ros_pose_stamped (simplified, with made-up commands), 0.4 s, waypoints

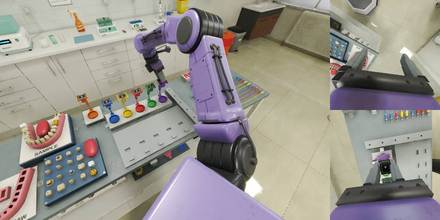R 503 -560 194, -19 -27 -94, -92 37 8, 30. L 380 448 343, 0 0 -100, 0 100 0, 94. Base. Head -53 48. Camera 98 -62 650, 40 -53 -75, -80 -61 0
right_pose: {position: {x: 0.5027, y: -0.5598, z: 0.1937}, orientation: {x: 0.557, y: -0.813, z: 0.059, w: 0.160}}
right_gripper: {position: 0.0305}
left_pose: {position: {x: 0.3797, y: 0.4478, z: 0.3426}, orientation: {x: 0.000, y: 1.000, z: 0.000, w: 0.000}}
left_gripper: {position: 0.0940}
base: {forward: 0.0000, left: 0.0000, turn_left: 0.000}
head: {pan: -0.920, tilt: 0.845}

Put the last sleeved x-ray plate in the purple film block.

right_pose: {position: {x: 0.4982, y: -0.5700, z: 0.1831}, orientation: {x: 0.557, y: -0.813, z: 0.059, w: 0.160}}
right_gripper: {position: 0.0285}
left_pose: {position: {x: 0.3803, y: 0.4470, z: 0.3426}, orientation: {x: 0.000, y: 1.000, z: 0.000, w: 0.000}}
